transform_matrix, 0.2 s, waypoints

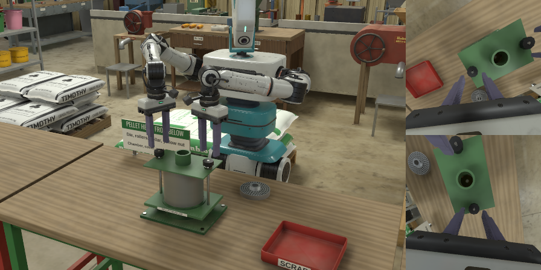R 563 -87 269, 0 0 -100, 94 -34 0, 52. L 544 111 269, -2 0 -100, -28 -96 1, 52. Base. Camera 1768 793 879, -80 -47 -37, -50 87 -1
right matrix: 0.338 0.941 -0.003 0.563 0.941 -0.338 -0.003 -0.087 -0.004 -0.002 -1.000 0.269; gripper: 0.052
left matrix: 0.959 -0.281 -0.018 0.544 -0.281 -0.960 0.000 0.111 -0.017 0.005 -1.000 0.269; gripper: 0.052
base: 0.000 0.000 0.000

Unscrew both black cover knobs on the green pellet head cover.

right matrix: 0.333 0.943 0.002 0.563 0.943 -0.333 -0.004 -0.087 -0.003 0.003 -1.000 0.270
left matrix: 0.943 -0.332 -0.002 0.552 -0.332 -0.943 -0.003 0.106 -0.001 0.004 -1.000 0.269
